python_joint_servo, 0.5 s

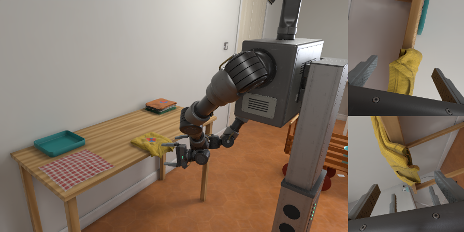R joints 37 14 -114 52 51 5 -14, 550 -25 2, 69 72 -12, -17 -1 -99, 101. L joints 48 -11 -129 48 -44 -96 88, 547 89 2, 91 37 -15, 17 0 99, 101. Torso joints 840. Base. Camera -261 991 692, 60 -72 -36, -76 -65 3
right.servo_j([0.645, 0.252, -1.998, 0.905, 0.890, 0.094, -0.249])
right.gripper.move(0.101)
left.servo_j([0.830, -0.186, -2.252, 0.844, -0.769, -1.669, 1.536])
left.gripper.move(0.101)
torso.move(0.840)
base.move(0.000, 0.000, 0.000)

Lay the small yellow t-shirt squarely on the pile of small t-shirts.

right.servo_j([0.640, 0.168, -1.930, 0.679, 0.831, 0.209, -0.151])
left.servo_j([0.844, -0.241, -2.364, 0.678, -0.652, -1.487, 1.464])
